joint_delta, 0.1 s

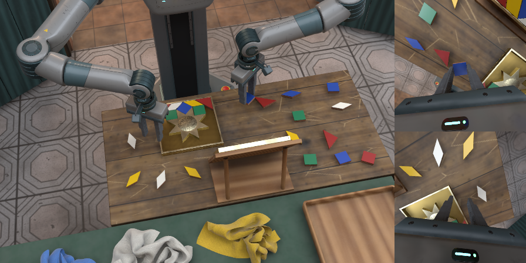R joints 87 40 -96 111 -95 84 -76, 562 -187 61, 0 0 -100, -55 -84 0, 45. L joints 91 40 -102 127 -96 81 -52, 473 162 68, 0 1 -100, 65 -76 -1, 40. Torso joints 670. Base. Camera 1609 -151 1471, -59 7 -81, 18 98 -5

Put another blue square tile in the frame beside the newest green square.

R501507503445506495417500 L493402516454508503562497 B500500500
